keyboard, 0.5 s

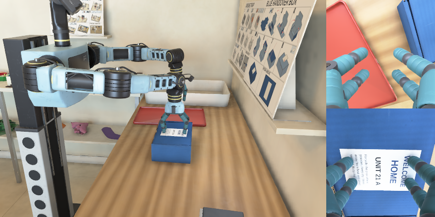R 54 498 1078, 2 100 -1, 99 -2 -15, 74, tips 18 -46 131, 19 45 131, -19 45 131, -19 -45 131. L 79 425 1270, 10 99 -1, -51 4 -86, 34, tips 19 25 131, 19 -25 131, -19 -25 131, -19 25 131. Base. Camera 592, 0 35 94, 100 -1 0

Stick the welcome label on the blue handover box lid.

R> a28 r59 s53 k1 l4 x1
